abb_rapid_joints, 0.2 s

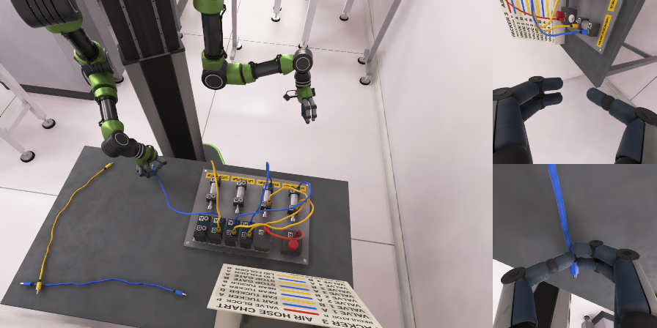R joints 3 -33 115 41 -84 75, 262 -155 34, 12 1 -99, 8 -100 0, 0, tips 0 -9 126, 12 5 131, -12 9 130. L joints 64 -9 120 20 -99 -74, 383 480 216, 87 -17 -47, -43 21 -88, 31, tips 0 24 129, 12 -24 130, -12 -24 130. Torso joints 751. Base. Camera 925 -40 1073, -46 22 -86, 39 92 2
T_ROB_R: MoveAbsJ [3.0,-33.2,115.4,41.0,-83.6,74.7], vmax, fine, tool0;
T_ROB_R: g_MoveTo 0.0;
T_ROB_R: Set_thumb [0.0,-9.4,125.9];
T_ROB_R: Set_index [11.5,4.8,131.3];
T_ROB_R: Set_middle [-11.5,9.1,129.8];
T_ROB_L: MoveAbsJ [63.5,-8.8,119.6,20.2,-99.3,-73.7], vmax, fine, tool0;
T_ROB_L: g_MoveTo 30.7;
T_ROB_L: Set_thumb [0.0,24.2,129.4];
T_ROB_L: Set_index [11.5,-23.5,130.2];
T_ROB_L: Set_middle [-11.5,-23.5,130.2];
Set_torso [751.0];
Set_base [0.0,0.0,0.0];

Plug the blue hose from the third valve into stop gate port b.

T_ROB_R: MoveAbsJ [3.4,-34.8,117.8,41.6,-82.0,72.7], vmax, fine, tool0;
T_ROB_R: Set_thumb [0.0,1.3,119.1];
T_ROB_R: Set_index [11.5,-7.2,123.1];
T_ROB_R: Set_middle [-11.5,-1.1,123.6];
T_ROB_L: g_MoveTo 31.1;
T_ROB_L: Set_thumb [0.0,24.4,129.5];
T_ROB_L: Set_index [11.5,-23.8,130.3];
T_ROB_L: Set_middle [-11.5,-23.8,130.3];
Set_base [0.1,0.0,0.0];
